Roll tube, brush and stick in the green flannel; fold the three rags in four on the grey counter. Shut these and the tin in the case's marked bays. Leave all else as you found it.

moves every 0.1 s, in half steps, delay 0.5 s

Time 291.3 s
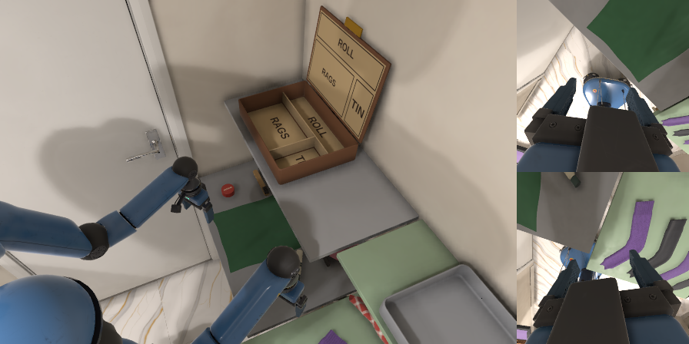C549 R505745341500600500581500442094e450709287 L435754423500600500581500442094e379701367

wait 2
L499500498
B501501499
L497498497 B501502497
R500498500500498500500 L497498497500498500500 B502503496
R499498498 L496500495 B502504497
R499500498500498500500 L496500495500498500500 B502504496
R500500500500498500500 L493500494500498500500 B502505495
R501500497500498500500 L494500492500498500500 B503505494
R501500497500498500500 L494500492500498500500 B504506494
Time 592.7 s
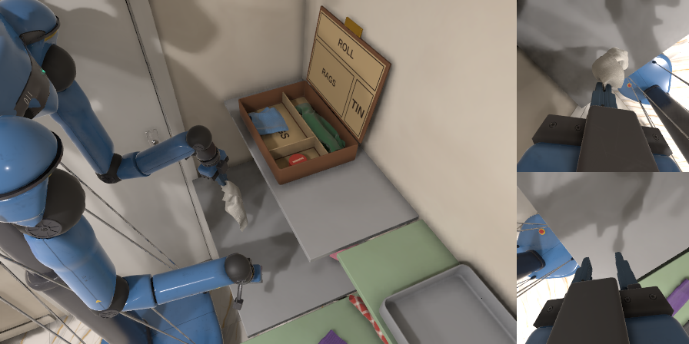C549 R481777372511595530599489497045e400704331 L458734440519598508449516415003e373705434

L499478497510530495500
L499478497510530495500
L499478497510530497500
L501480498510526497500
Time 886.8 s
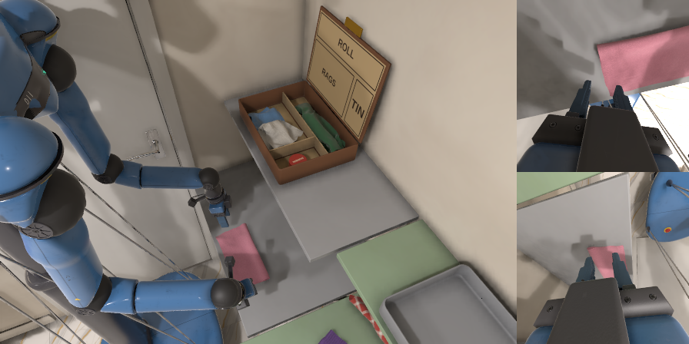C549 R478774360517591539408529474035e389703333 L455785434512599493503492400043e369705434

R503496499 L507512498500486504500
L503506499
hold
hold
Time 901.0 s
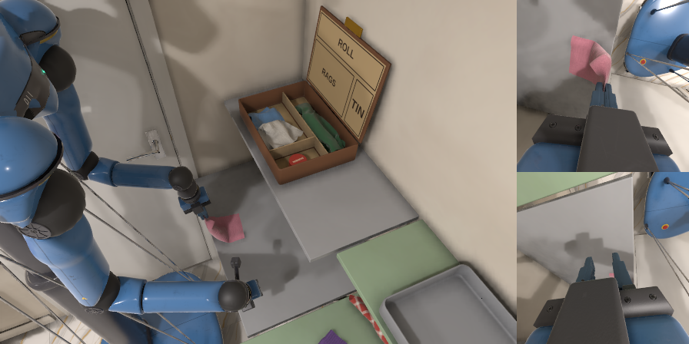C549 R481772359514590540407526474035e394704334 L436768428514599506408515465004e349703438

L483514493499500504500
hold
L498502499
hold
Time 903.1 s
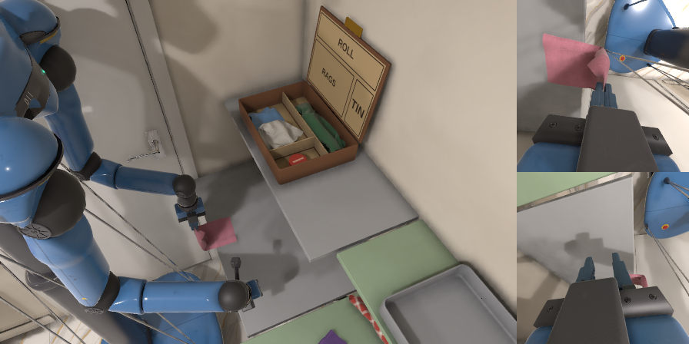C549 R481772359514590540407526474035e394704334 L428777424494600497406494466004e353704436

L529516509496500511500
L526518510496502511500
L526520510496500511500
L525522508496500509500
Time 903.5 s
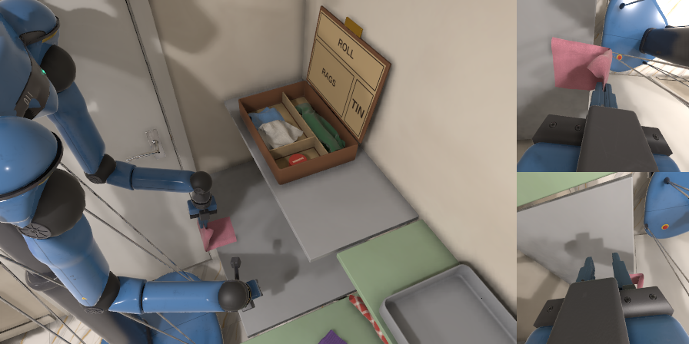C549 R481772359514590540407526474035e394704334 L435779427486599494407484468004e365705435

L523524507496500509500
L521524506496500509500
L518520505497500507500
L511516504498500506500
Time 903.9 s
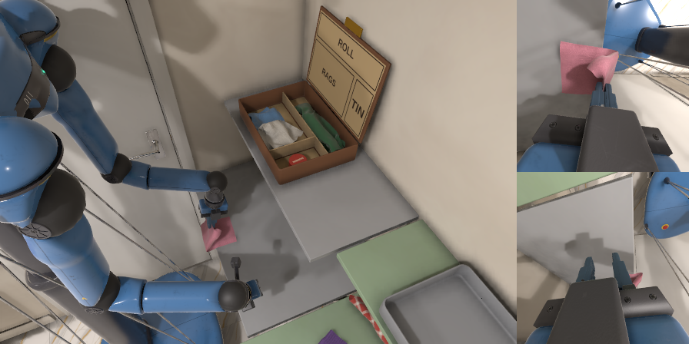C549 R481772359514590540407526474035e394704334 L441783429477597491408475469004e378705434

L507510503
L504504501
hold
L500500500
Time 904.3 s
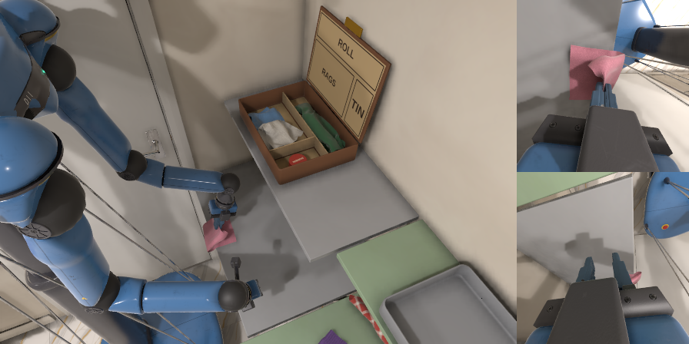C549 R481772359514590540407526474035e394704334 L447789430469594488411467470004e391702435

hold
hold
L504502501499502502500
L506504502499504502500
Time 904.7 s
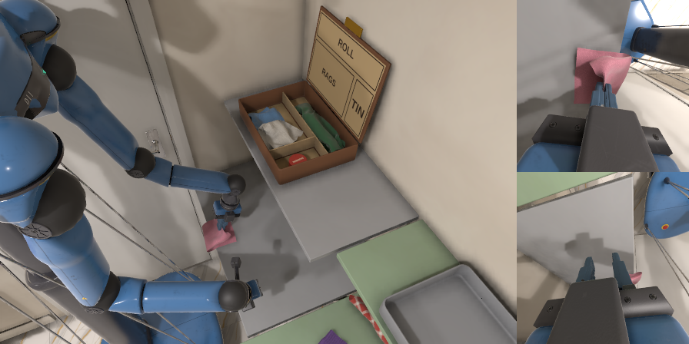C549 R481772359514590540407526474035e394704334 L448791431467593487412464470004e396701436

L507504503499504502500
L506504502499504502500
L506504502497504501500
L506504502497504501500
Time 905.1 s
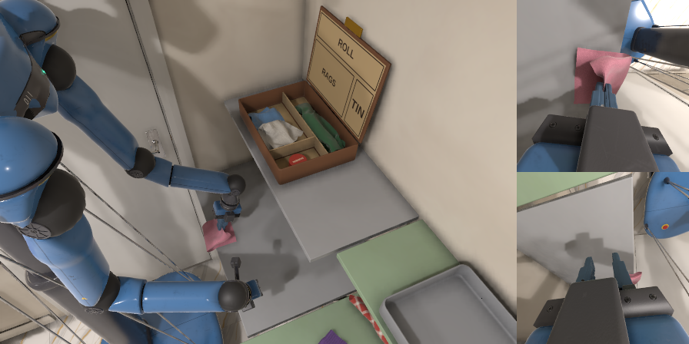C549 R481772359514590540407526474035e394704334 L448791431467593487411464470004e396701436

hold
hold
hold
L506500502500502500510
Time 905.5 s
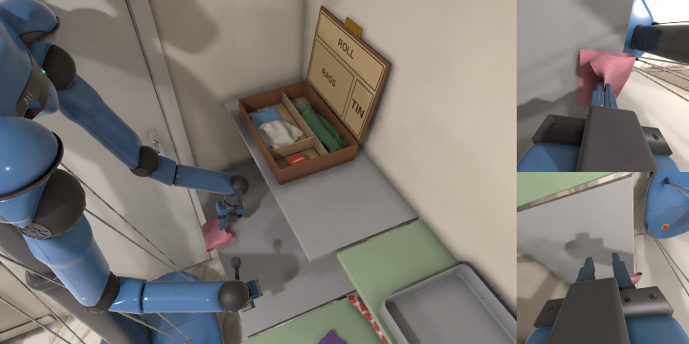C549 R481772359514590540407526474035e394704334 L450792431465593487411463473004e400700436

L509502504500502500520
L513502505
L511502504499500502532
L511500504
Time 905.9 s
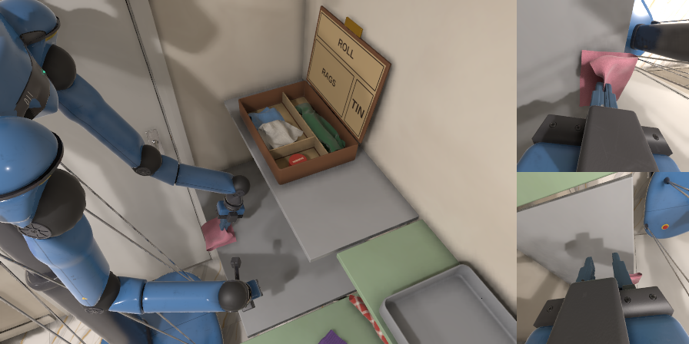C549 R481772359514590540407526474035e394704334 L451793432465593487411462475004e402699436

L509502504
hold
hold
hold
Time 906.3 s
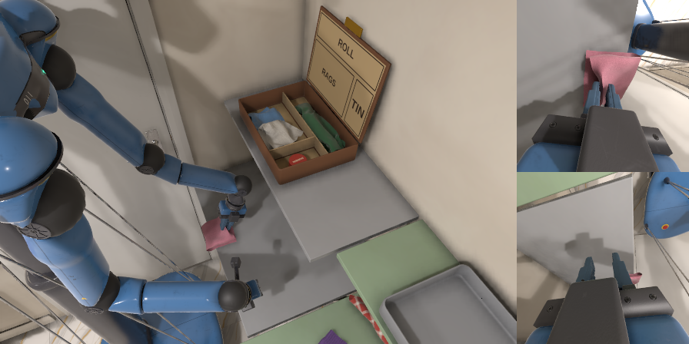C549 R481772359514590540407526474035e394704334 L453793433465593487411462475022e405698436

hold
L507482503502498494506
L516466504505498487515
L515458506507496481500
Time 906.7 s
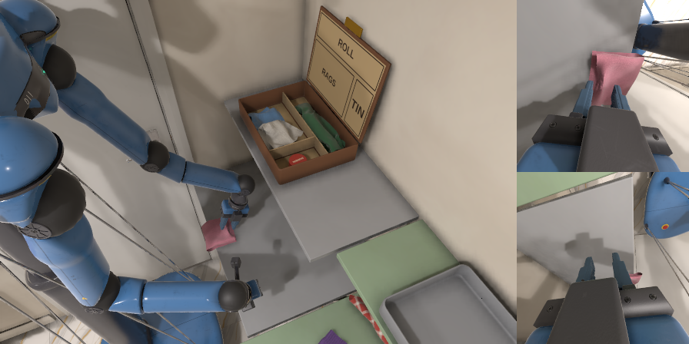C549 R481772359514590540407526474035e394704334 L454794433464592487411462475036e408696437

L509458504509496476518
L494462498511496472500
L481468493512496468503
L472476489513498466500
L464480488513498466504
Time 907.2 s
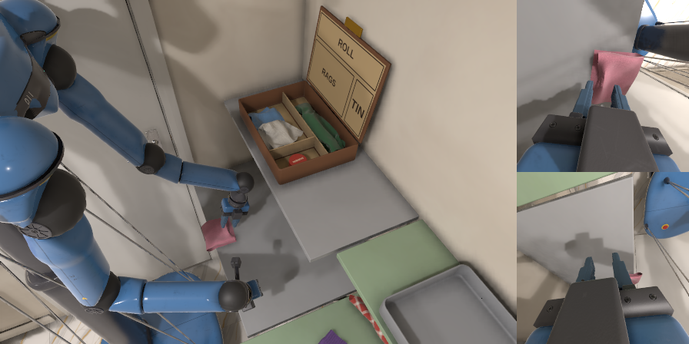C549 R481772359514590540407526474035e394704334 L456790434469594488409467474036e403698436

L460486487512496468500
L461492485512496468504
L461498485513498466500
L459502484513498466503
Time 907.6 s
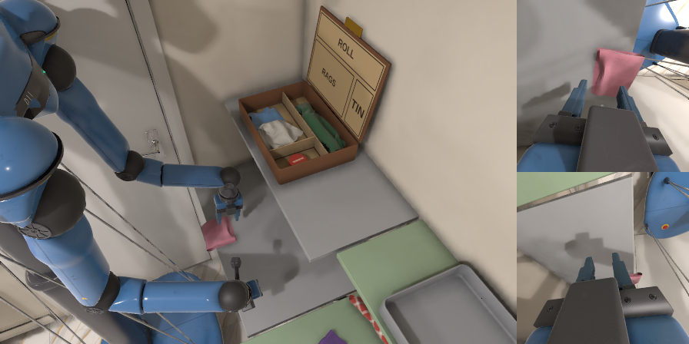C549 R481772359514590540407526474035e394704334 L456782433489599495406488469057e384704435

L459506484512496468500
L461510485512496468503
L466514489512496468500
L471516491512496468500
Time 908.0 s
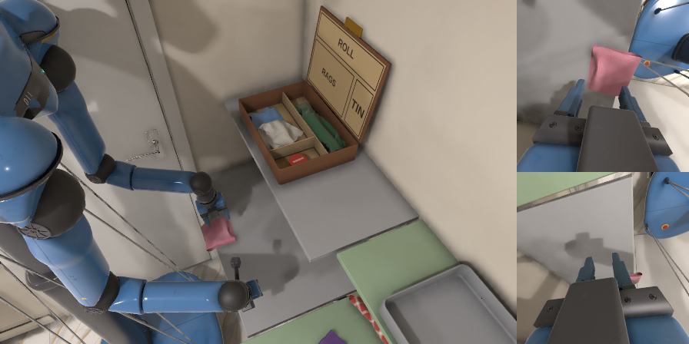C549 R481772359514590540407526474035e394704334 L447778430514599505407515467065e361705435

L479522492509496471500
L485526494508496475500
L491522496505498481500
L495516496503498486500
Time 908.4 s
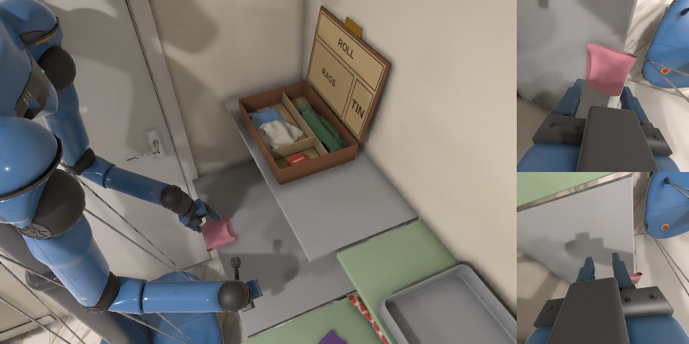C549 R481772359514590540407526474035e394704334 L438780427537591516415541468071e345701443

hold
hold
hold
L499510502500500500500
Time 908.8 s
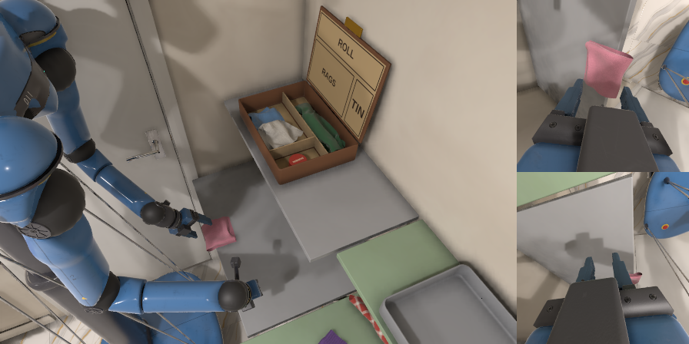C549 R481772359514590540407526474035e394704334 L433784425556579524427561470071e344700453

L499522504501500498500
L500532504501500496500
L500528504
L499514502
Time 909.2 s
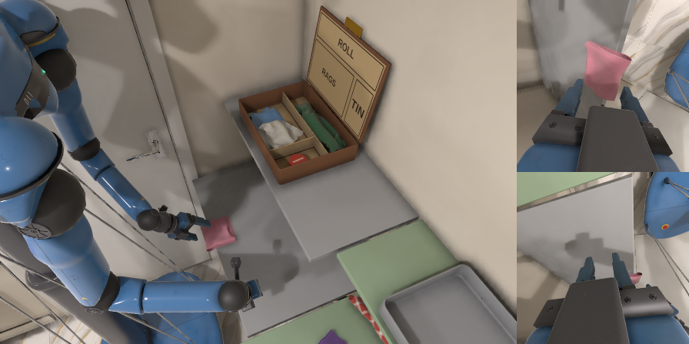C549 R481772359514590540407526474035e394704334 L433786425560575526431566470071e346700454

L500504500
L500500500
hold
hold
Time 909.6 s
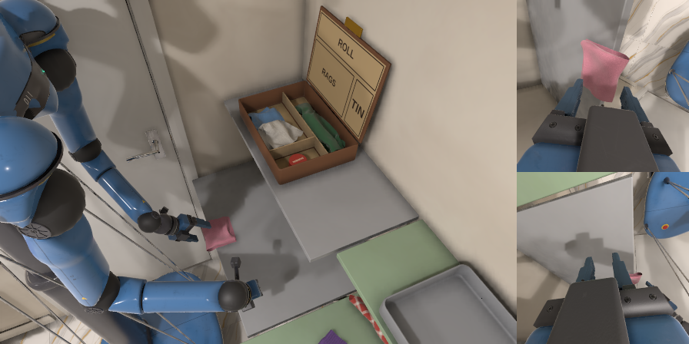C549 R481772359514590540407526474035e394704334 L433791425561574526432567470071e348700453

hold
L502508501501506503497
L504518501500512504496
L502526501499512504500
